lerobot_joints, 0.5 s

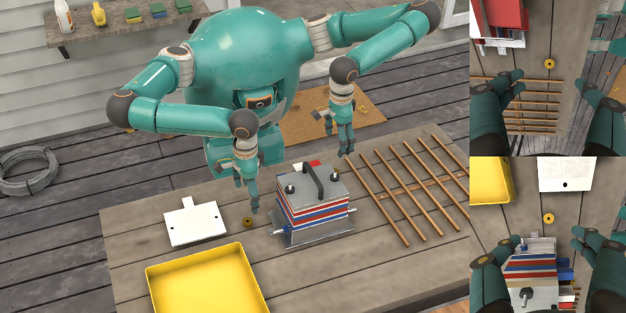R joints 123 67 -81 102 -75 89 62, 512 -160 125, 0 0 -100, -100 1 0, 80, tips 0 -53 146, 12 45 146, -12 44 145. L joints 139 71 -94 122 -69 80 -104, 422 136 137, 2 0 -100, -100 1 -2, 80, tips 0 53 146, 12 -45 146, -12 -44 145. Torso joints 370. Base. Camera 1437 -438 1146, -71 19 -68, 31 95 -5
{"right_j1.pos": 123.3, "right_j2.pos": 66.6, "right_j3.pos": -80.7, "right_j4.pos": 101.7, "right_j5.pos": -75.1, "right_j6.pos": 89.5, "right_j7.pos": 62.4, "right_grip.pos": 63, "right_thumb_x.pos": 0.0, "right_thumb_y.pos": -52.8, "right_thumb_z.pos": 145.9, "right_index_x.pos": 11.5, "right_index_y.pos": 44.5, "right_index_z.pos": 145.8, "right_middle_x.pos": -11.5, "right_middle_y.pos": 43.9, "right_middle_z.pos": 145.3, "left_j1.pos": 138.8, "left_j2.pos": 70.7, "left_j3.pos": -93.9, "left_j4.pos": 121.5, "left_j5.pos": -68.8, "left_j6.pos": 79.8, "left_j7.pos": -104.2, "left_grip.pos": 63, "left_thumb_x.pos": 0.0, "left_thumb_y.pos": 52.7, "left_thumb_z.pos": 145.8, "left_index_x.pos": 11.5, "left_index_y.pos": -44.7, "left_index_z.pos": 146.0, "left_middle_x.pos": -11.5, "left_middle_y.pos": -43.6, "left_middle_z.pos": 144.9, "t1.pos": 370.0, "forward.pos": 0.0, "left.pos": 0.0, "turn_left.pos": 0.0}

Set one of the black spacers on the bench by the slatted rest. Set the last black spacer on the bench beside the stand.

{"right_j1.pos": 128.5, "right_j2.pos": 62.4, "right_j3.pos": -78.6, "right_j4.pos": 94.9, "right_j5.pos": -72.0, "right_j6.pos": 95.1, "right_j7.pos": 62.1, "right_grip.pos": 40, "right_thumb_x.pos": 0.0, "right_thumb_y.pos": -35.9, "right_thumb_z.pos": 133.2, "right_index_x.pos": 11.5, "right_index_y.pos": 28.8, "right_index_z.pos": 130.5, "right_middle_x.pos": -11.5, "right_middle_y.pos": 28.3, "right_middle_z.pos": 130.9, "left_j1.pos": 142.0, "left_j2.pos": 65.2, "left_j3.pos": -92.5, "left_j4.pos": 108.5, "left_j5.pos": -63.9, "left_j6.pos": 85.3, "left_j7.pos": -110.2, "left_grip.pos": 39, "left_thumb_x.pos": 0.0, "left_thumb_y.pos": 34.7, "left_thumb_z.pos": 133.0, "left_index_x.pos": 11.5, "left_index_y.pos": -28.9, "left_index_z.pos": 130.7, "left_middle_x.pos": -11.5, "left_middle_y.pos": -28.0, "left_middle_z.pos": 130.3, "t1.pos": 369.7, "forward.pos": -0.1, "left.pos": 0.0, "turn_left.pos": 0.0}
